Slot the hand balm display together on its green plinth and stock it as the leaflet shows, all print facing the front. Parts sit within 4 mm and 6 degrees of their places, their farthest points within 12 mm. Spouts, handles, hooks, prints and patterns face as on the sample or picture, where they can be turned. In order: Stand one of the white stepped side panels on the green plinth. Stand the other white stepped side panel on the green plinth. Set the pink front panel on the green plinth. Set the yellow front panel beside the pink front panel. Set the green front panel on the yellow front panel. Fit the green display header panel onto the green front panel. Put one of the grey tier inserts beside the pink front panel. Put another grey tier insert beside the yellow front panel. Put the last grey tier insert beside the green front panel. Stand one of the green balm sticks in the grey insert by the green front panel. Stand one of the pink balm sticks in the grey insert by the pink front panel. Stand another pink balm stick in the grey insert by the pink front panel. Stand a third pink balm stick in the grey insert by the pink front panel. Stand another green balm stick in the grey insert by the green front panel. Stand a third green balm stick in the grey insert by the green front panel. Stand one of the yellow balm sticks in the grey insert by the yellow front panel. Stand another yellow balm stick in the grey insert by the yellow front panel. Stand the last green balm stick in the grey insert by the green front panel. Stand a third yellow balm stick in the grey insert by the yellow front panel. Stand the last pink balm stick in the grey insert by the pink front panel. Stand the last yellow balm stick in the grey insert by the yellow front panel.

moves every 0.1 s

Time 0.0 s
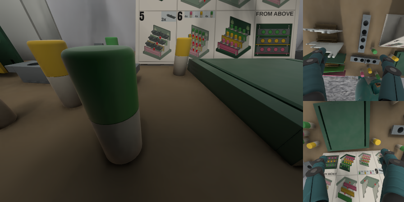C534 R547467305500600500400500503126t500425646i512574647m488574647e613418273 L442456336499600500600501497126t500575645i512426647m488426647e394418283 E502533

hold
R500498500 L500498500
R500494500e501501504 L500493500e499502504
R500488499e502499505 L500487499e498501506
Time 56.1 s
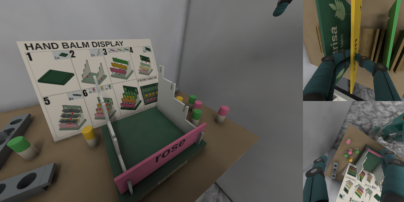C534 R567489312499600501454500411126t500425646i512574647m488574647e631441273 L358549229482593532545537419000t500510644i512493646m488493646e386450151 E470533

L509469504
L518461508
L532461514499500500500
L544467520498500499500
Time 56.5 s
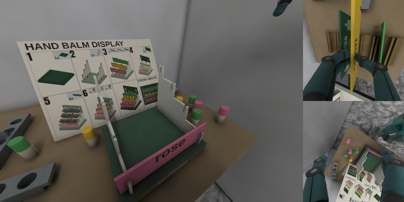C534 R567489312499600501454500411126t500425646i512574647m488574647e631441273 L364534231483594531546535419000t500510644i512493646m488493646e389445148 E470533

L551475524498499498500
L555482526497499498500
L556487526496499498500
L557489526496499498500e484507544
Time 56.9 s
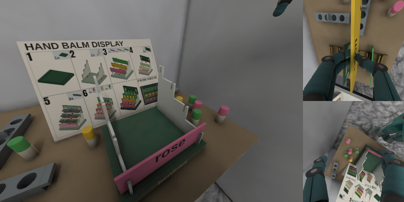C534 R567489312499600501454500411126t500425646i512574647m488574647e631441273 L390523243484595526548531418000t500510644i512493646m488493646e384447157 E470533

L558492527496499497500e486505554
L557494527496499497500
L557497526496499497500
L558497527497499497500
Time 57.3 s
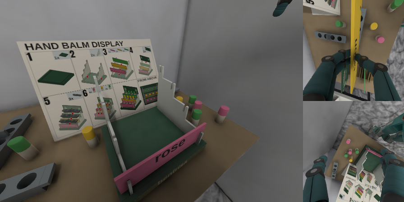C534 R567489312499600501454500411126t500425646i512574647m488574647e631441273 L415520254486597520550524417000t500510644i512493646m488493646e379450183 E470533

L557500526497499498500
L557502526497499498500e516505572
L559503527
L559504527
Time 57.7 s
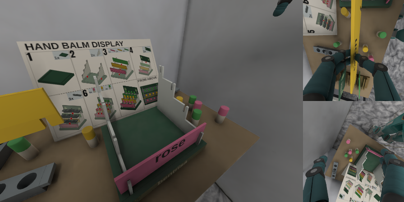C534 R567489312499600501454501411126t500425646i512574647m488574647e631441273 L437520264488598516551520417000t500510644i512493646m488493646e386453215 E470533

L559505527
L558505526
L558505526e546504551
L559506526e550503546
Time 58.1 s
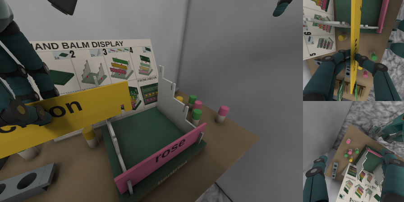C534 R567489312499600501454501411126t500425646i512574647m488574647e631441273 L466523278488598516551520417000t500510644i512493646m488493646e404457241 E470533

L558507526
L558508527
L555507526
L550507523
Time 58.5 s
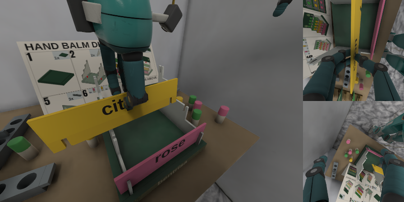C534 R567489312499600501454500411126t500425646i512574647m488574647e631441273 L489526288488598516551520417000t500510644i512493646m488493646e428459257 E470533

L537506518
L523505512
L511503506
hold
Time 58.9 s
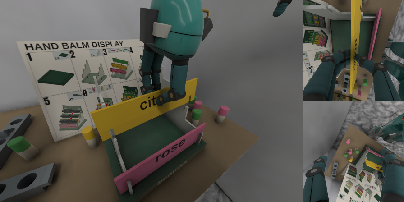C534 R567489312499600501454500411126t500425646i512574647m488574647e631441273 L503529295488598517551520417000t500510644i512493646m488493646e440461261 E470533

hold
hold
L499502501501501501500
L499505502503501502500
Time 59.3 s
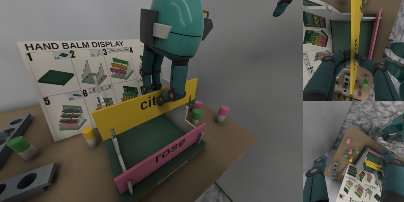C534 R567489312499600501454500411126t500425646i512574647m488574647e631441273 L503529295488598517551521417000t500510644i512493646m488493646e440461261 E470533

L499506502503501503500
L498507502503500504500
L499513501
L500517500
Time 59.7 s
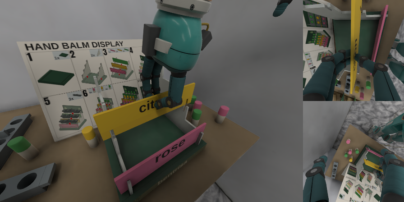C534 R567489312499600501454500411126t500425646i512574647m488574647e631441273 L503533296484596522549527417000t500510644i512493646m488493646e442462261 E470533

L500513500
hold
hold
hold
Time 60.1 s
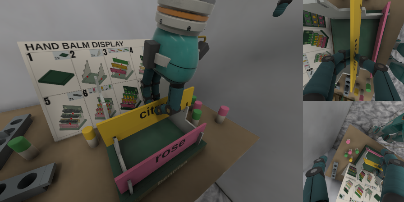C534 R567489312499600501454500411126t500425646i512574647m488574647e631441273 L502535296484596522549527417000t500510644i512493645m488493646e442464261 E470533

L501507499501500502500
L502511499502500503500
L501510499502500503500
L499506498
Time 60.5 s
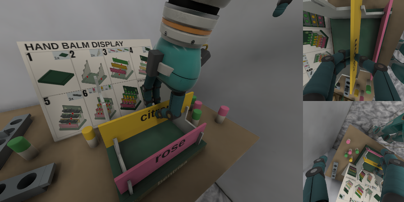C534 R567489312499600501454500411126t500425646i512574647m488574647e631441273 L503538296481595524548531418000t500510644i512492646m488493646e444465262 E470533

L498505499499500502500
L499506500498500502500
L499509500
L499513499499500501500
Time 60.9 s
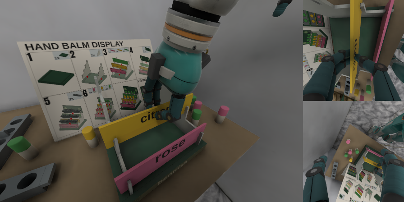C534 R567489312499600501454500411126t500425646i512574647m488574647e631441273 L503539296479595523548531418000t500509644i512492646m488493646e446465262 E470533

L498515499
L497514499
L499509500
hold
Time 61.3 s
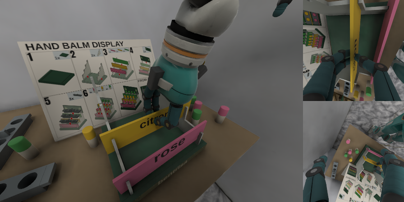C534 R567489312499600501454500411126t500425646i512574647m488574647e631441273 L502543296478595523548531418000t500509644i512492645m488493646e446467262 E470533

hold
hold
L501502500500501499500
L500500500500501498500
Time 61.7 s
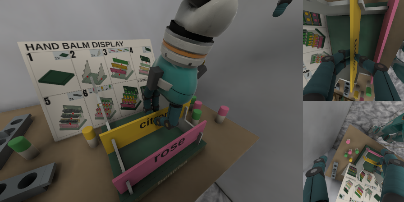C534 R567489312499600501454500411126t500425646i512574647m488574647e631441273 L502543296479595523547531417000t500509644i512492646m488493646e446467262 E470533

L500498500500501497500
L500497499
L500497499500500499500
hold
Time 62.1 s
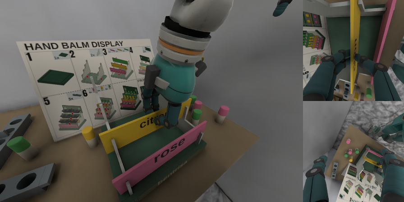C534 R567489312499600501454500411126t500425646i512574647m488574647e631441273 L502543296482595523548529417000t500510644i512492646m488493646e443467262 E470533

hold
hold
L500501499500500499500m500517492
L500503499499500498500
L500503499
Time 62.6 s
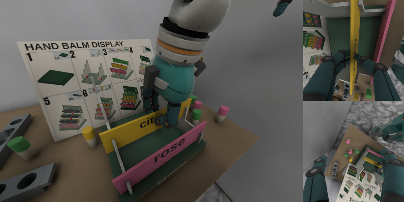C534 R567489312499600501454500411126t500425646i512574647m488574647e631441273 L502543296483596523548528417000t500510644i512492646m488493646e443468261 E470533

L500503499
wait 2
L501501500t500483491i500513494m500513494
L501500500t500494497i500505498m500505498
Lt500501500i500499500m500499500
Lt500502500i500498500m500498500
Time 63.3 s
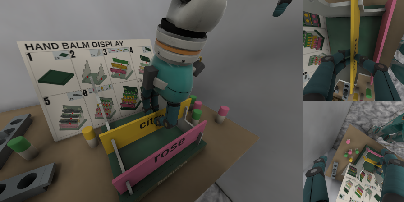C534 R567489312499600501454500411126t500425646i512574647m488574647e631441273 L502543296483596523548528417002t500511644i512491646m488492646e443468261 E470533

L501499499t500503500i500497500m500497500
L500496500t500504500i500496500m500496500
L500492500t500511501i500487500m500486500
L500487500m500488500
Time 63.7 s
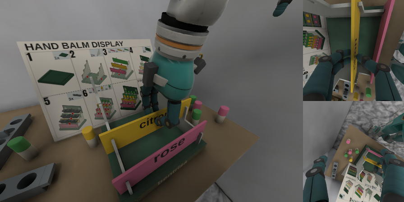C534 R567489312499600501454500411126t500425646i512574647m488574647e631441273 L502541295484596522548528417014t500517645i512485646m488486646e442467261 E470533

L500479500i500492500
L498471500t500503500
L492466496
L484465490
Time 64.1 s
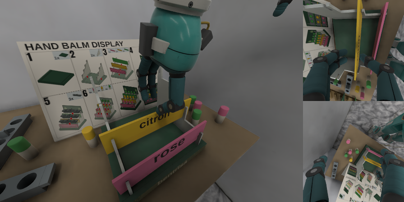C534 R567489312499600501454500411126t500425646i512574647m488574647e631441273 L501529295484596523548528417029t500523645i512477646m488477646e440460260 E470533

L469474484
L456485478499499499500
L448495474498499499500
L443499473498499499500
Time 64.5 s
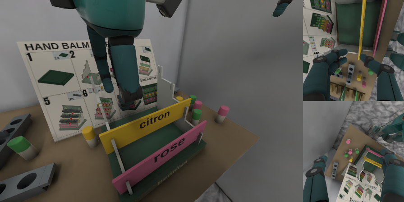C534 R567489312499600501454500411126t500425646i512574647m488574647e631441273 L483521286485596522549527417030t500524645i512477646m488477646e421454253 E470533

L442501472497499499500
L442503470497498499500
L443505469497498499500
L444506469497498498500
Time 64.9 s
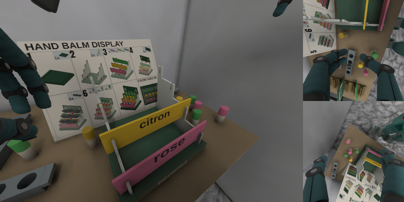C534 R567489312499600501454500411126t500425646i512574647m488574647e631441273 L458523272486597518552523417030t500524645i512477646m488477646e397455233 E470533

L444508467496498498500
L446510465496498498500
L447511464497498498500e474497431
L448512463497498498500e481494429
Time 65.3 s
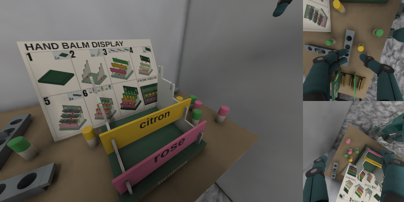C534 R567489312499600501454500411126t500425646i512574647m488574647e631441273 L437526259490599513554517418030t500524645i512477646m488477646e382455204 E470533

L449513463497498498500
L449514462497498498500
L448513463497498499500
L448515464497498499500
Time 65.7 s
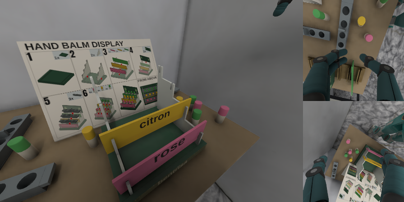C534 R567489312499600501454500411126t500425646i512574647m488574647e631441273 L411533240493599508557511419030t500524645i512477646m488477646e379453173 E470533

L448516465497498498500
L447516466
L447516466498499499500
L447517466498499499500
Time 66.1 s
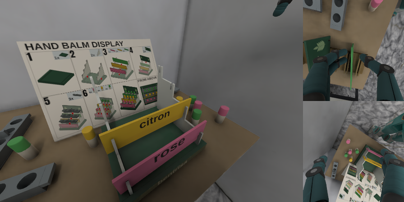C534 R567489312499600501454500411126t500425646i512574647m488574647e631441273 L389540225496600504560506420030t500524645i512477646m488477646e384449155 E470533

L449516469
L454515472
L465512478
L478508486
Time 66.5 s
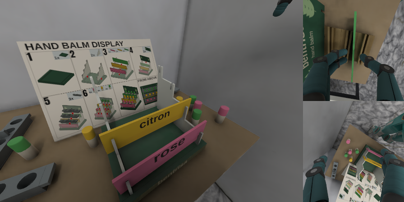C534 R567489312499600501454500411126t500425646i512574647m488574647e631441273 L369546213497600504560505420030t500524645i512477646m488477646e387448149 E470533

L489504493
hold
L500500500
hold
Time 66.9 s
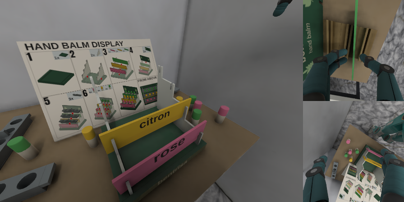C534 R567489312499600501454500411126t500425646i512574647m488574647e631441273 L366547211497600504560505420030t500524645i512477646m488477646e387448149 E470533

L500502500t500496500i500503500m500504500
L500508500t500495500i500504500
L499515500500499500500i500504500m500504500
L499520500t500495500i500504500m500504500
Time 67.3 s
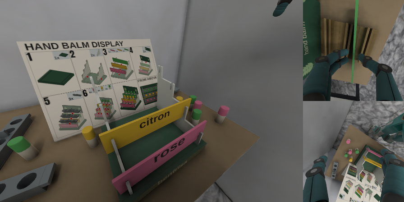C534 R567489312499600501454500411126t500425646i512574647m488574647e631441273 L366552211497600504561505421021t500519645i512481646m488481646e386449150 E470533

L500522500t500495500i500504500m500504500
L500522500t500495500i500504500m500504500
L501520500t500495500i500504500m500504500
L500512500t500495500i500504500m500504500
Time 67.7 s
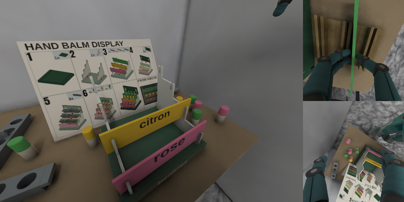C534 R567489312499600501454500411126t500425646i512574647m488574647e631441273 L366561211497600503561504421010t500513645i512486646m488486646e384454154 E470533

Lt500495500i500504500m500504500
L500500500t500495500i500504500m500504500
Lt500495500i500504500m500504500
L500499500t500501500i500502500m500502500
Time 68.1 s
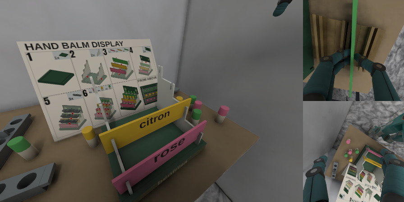C534 R567489312499600501454500411126t500425646i512574647m488574647e631441273 L366561211497600504561505421003t500509646i512489647m488489647e383454154 E470533

L500496500t500492495i500506497m500506497
L500491501t500482490i500513494m500513494
L500485501t500475485i500518491m500518491
L500478500t500477487
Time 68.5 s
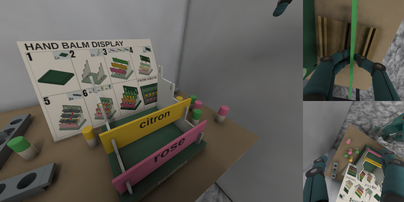C534 R567489312499600501454500411126t500425646i512574647m488574647e631441273 L366558211497600504561505421000t500507644i512490646m488490646e384452153 E470533

L503467501
L507457505
L516456512
L525460519
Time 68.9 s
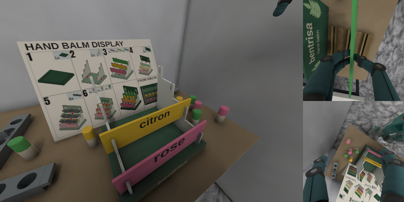C534 R567489312499600501454500411126t500425646i512574647m488574647e631441273 L370540213497600504561505421000t500507644i512490646m488490646e388446148 E470533

L536468528500501500500
L544475534
L548479537500501500500e488505527
L550482538
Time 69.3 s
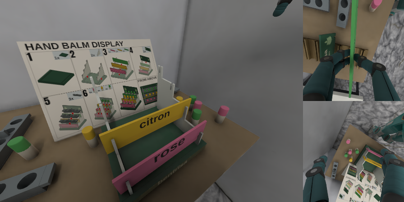C534 R567489312499600501454500411126t500425646i512574647m488574647e631441273 L391527229496600504559506420000t500507644i512490646m488490646e385447154 E470533

L550483539500501500500
L551486539500502499500
L550486539501502500500e491505557
L551486539e495502561
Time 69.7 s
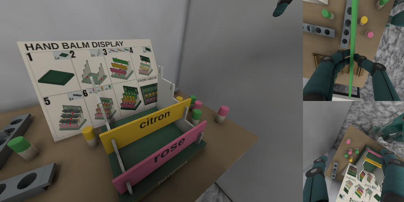C534 R567489312499600501454500411126t500425646i512574647m488574647e631441273 L413521247495600505557507418000t500507644i512490646m488490646e380450176 E470533

L551487539501501500500e501501565
L551488539e508501567
L551489539501502500500e515500567
L552489540e522498565
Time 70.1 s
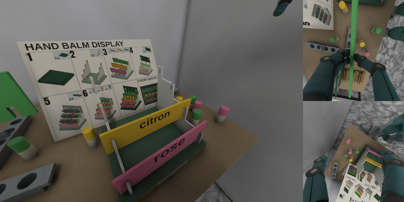C534 R567489312499600501454501411126t500425646i512574647m488574647e631441273 L435515264494600506555508417000t500507644i512490646m488490646e383450205 E470533

L552492539501502500500e528498563
L551491539e533497558
L551493539e538498555
L552493540501501500500e542497550
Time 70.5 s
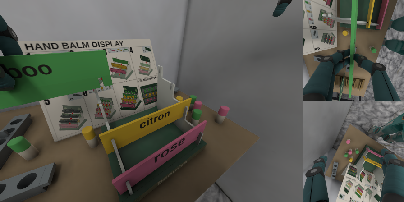C534 R567489312499600501454500411126t500425646i512574647m488574647e631441273 L455512279494600507554509417000t500507644i512490646m488490646e398448232 E470533

L552494540501502500500e546498545
L552495539
L552497539
L550501538501501500500
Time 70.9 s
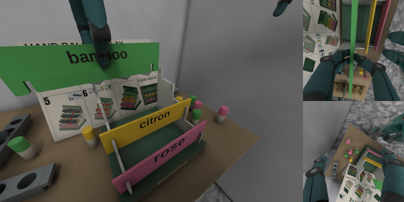C534 R567489312499600501454501411126t500425646i512574647m488574647e631441273 L478510297493600507553509416000t500507644i512490646m488490646e420448251 E470533

L543506533
L532513526
L519518516
L509519508
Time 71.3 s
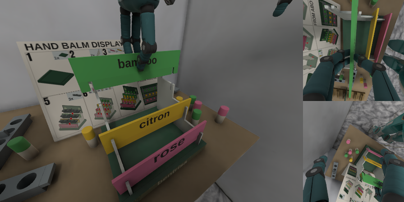C534 R567489312499600501454500411126t500425646i512574647m488574647e630441273 L494516308493599507552510415000t500507644i512490646m488490646e437452259 E470533

L503513503
hold
hold
hold
L500506498501500499500t500479488i500518491m500518491
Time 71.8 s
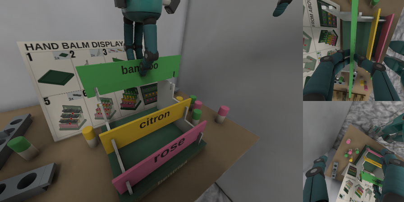C534 R567489312499600501454500411126t500425646i512574647m488574647e631441273 L494518309493599508552510415000t500507644i512490646m488490646e438454259 E470533

L500513497
L499518498
L500518500
L500512500
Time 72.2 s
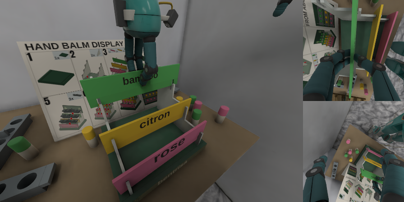C534 R567489312499600501454500411126t500425646i512574647m488574647e631441273 L494525308494599509552510415000t500507644i512490646m488490646e437458260 E470533

hold
hold
hold
L500508500
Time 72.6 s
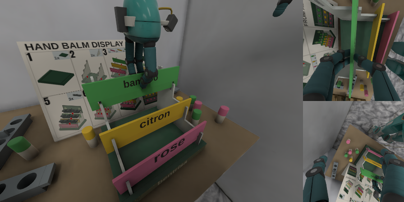C534 R567489312499600501454500411126t500425646i512574647m488574647e631441273 L494526308494599509552511416000t500507644i512490646m488490646e437459260 E470533

L500514500499500500500
L500515501
L500513501
L499513500
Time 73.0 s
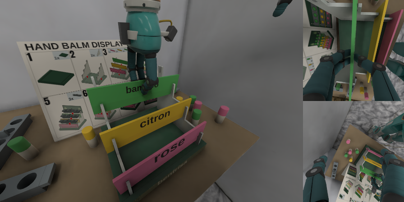C534 R567489312499600501454500411126t500425646i512574647m488574647e631441273 L495531309494600508552510415000t500507644i512490646m488490645e438461260 E470533

L499514499
L498514499t500478487i500517492m500517493
hold
hold
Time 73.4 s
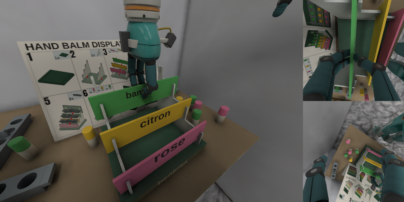C534 R567489312499600501454500411126t500425646i512574647m488574647e631441273 L494533308494600508552510415000t500506644i512490646m488490645e438463260 E470533

hold
L500502501t500483491i500513494m500514494
Lt500494497i500505498m500505498
L500501501t500501500i500499500m500499500
Lt500502500i500498500m500498500
L500500500t500503500i500497500m500497500
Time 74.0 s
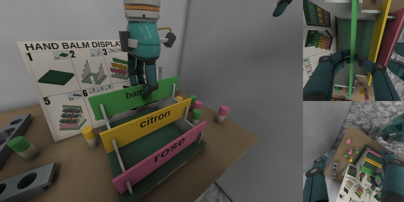C534 R567489312499600501454500411126t500425646i512574647m488574647e631441273 L494533309494600508552510415004t500509644i512488646m488488646e438463260 E470533

L500497500t500504500i500496500m500496500
L500492500t500514500i500489500m500489500
L500486500t500513501i500491501m500491501
L500479500
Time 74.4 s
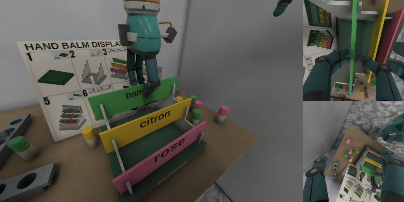C534 R567489312499600501454500411126t500425646i512574647m488574647e631441273 L494531308494600508552510415019t500517645i512481646m488481646e438461260 E470533

L498471500
L493465497499499500500
L484465492499498500500t500501500
L471474486500494500500
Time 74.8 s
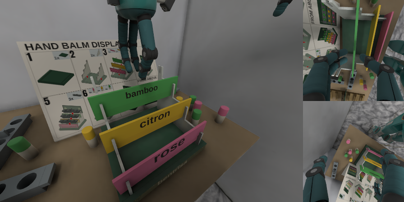C534 R567489312499600501454500411126t500425646i512574647m488574647e631441273 L492518307494600508553509416029t500523645i512478647m488478647e434453258 E470533

L458484480500489500500
L449492476499482500500
L444496474499476500500e454491471
L443498473499469500500
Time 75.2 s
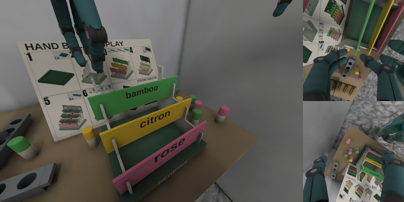C534 R567489312499600501454500411126t500425646i512574647m488574647e631441273 L469511297492600506574510433029t500524645i512478647m488478647e414448247 E470533

L444499474499465500500
L444501474499461500500
L444501474499457500500
L445501475499456499500
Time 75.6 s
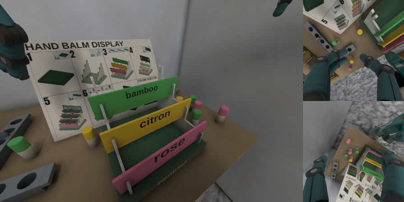C534 R567489312499600501454500411126t500425646i512574647m488574647e631441273 L444511285491600501599509486029t500524645i512478647m488478647e397447231 E470533

L448502476500456499500e474496460
L450503476500455500500e479495461
L450503477499455500500
L449504477499455500500
